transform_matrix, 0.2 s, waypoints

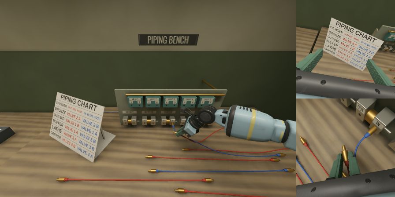R 576 -180 939, 25 44 -87, 86 -50 -1, 15. L 360 516 1251, 83 -9 -55, -11 -99 0, 110. Base. Camera 170 0 1403, 87 0 -49, 0 -100 0
right matrix: 0.441 0.863 0.245 0.576 0.745 -0.504 0.436 -0.180 0.500 -0.009 -0.866 0.939; gripper: 0.015
left matrix: 0.544 -0.108 0.832 0.360 -0.063 -0.994 -0.088 0.516 0.837 -0.004 -0.548 1.251; gripper: 0.110
base: 0.000 0.000 0.000

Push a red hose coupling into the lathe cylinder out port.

right matrix: 0.562 0.768 0.306 0.575 0.662 -0.640 0.390 -0.189 0.495 -0.016 -0.868 0.943; gripper: 0.000
left matrix: 0.537 -0.107 0.837 0.360 -0.063 -0.994 -0.087 0.515 0.841 -0.006 -0.540 1.252
